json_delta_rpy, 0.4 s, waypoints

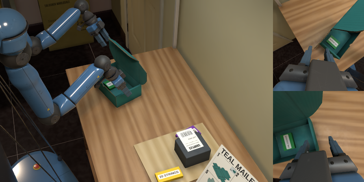R 542 -190 116, 44 -8 -89, -10 -99 4, 68. L 633 116 189, 29 -46 -84, -85 -53 0, 44. Base. Camera -157 -1283 1331, 42 59 -69, 81 -59 -2

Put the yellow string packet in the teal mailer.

{"right": {"position": {"x": -29.3, "y": -141.6, "z": 14.3}, "rotation": {"roll": -0.6, "pitch": -0.2, "yaw": -2.7}}, "left": {"position": {"x": -0.2, "y": -0.2, "z": 0.2}, "rotation": {"roll": 0.1, "pitch": -0.1, "yaw": 0.2}}}
